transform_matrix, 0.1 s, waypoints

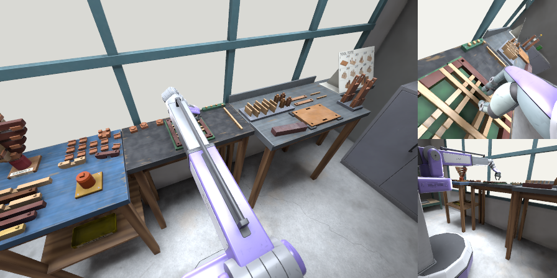R 801 -104 880, 0 0 -100, 12 -99 0, 20, tips 15 30 122, 23 65 123, 6 65 123, -9 31 78, -18 32 70. Base. Camera 32 138 1487, 67 -30 -68, -41 -91 0
matrix: 0.992 0.122 0.001 0.801 0.122 -0.992 0.002 -0.104 0.001 -0.002 -1.000 0.880; gripper: 0.020; thumb: 0.015 0.030 0.122; index: 0.023 0.065 0.123; middle: 0.006 0.065 0.123; ring: -0.009 0.031 0.078; little: -0.018 0.032 0.070
base: 0.000 0.000 0.000

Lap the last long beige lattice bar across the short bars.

matrix: 0.998 0.059 0.005 0.798 0.059 -0.998 0.001 -0.216 0.005 0.000 -1.000 0.881; gripper: 0.018; index: 0.023 0.064 0.123; ring: -0.009 0.031 0.077; little: -0.017 0.032 0.070
base: 0.000 -0.001 0.000
